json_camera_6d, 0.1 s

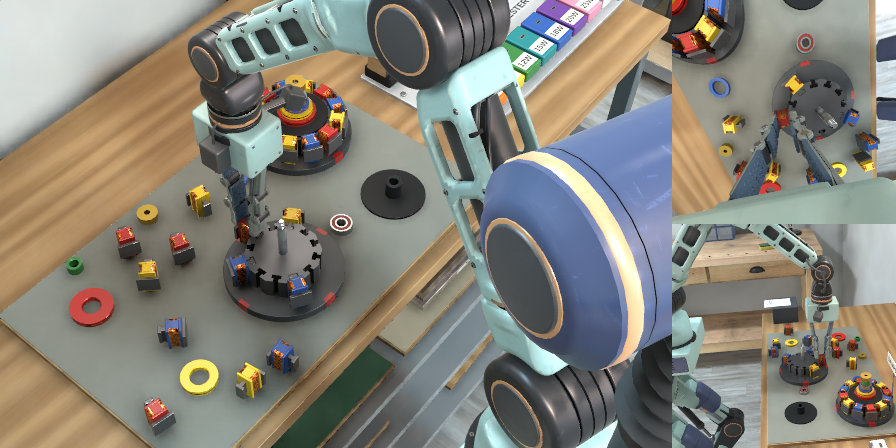R -116 -12 1332, 2 65 76, 77 48 -43, 19. Base. Camera 1106, 0 -64 -77
{"arm": {"position": [-0.116, -0.012, 1.332], "rotation": [0.640, -0.591, 0.491, 0.768, 0.479, -0.425], "gripper": 0.019}, "base": [0.000, 0.000, 0.000]}

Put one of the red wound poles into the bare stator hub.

{"arm": {"position": [-0.117, -0.009, 1.336], "rotation": [0.640, -0.591, 0.491, 0.769, 0.479, -0.424], "gripper": 0.000}, "base": [0.000, 0.000, 0.000]}
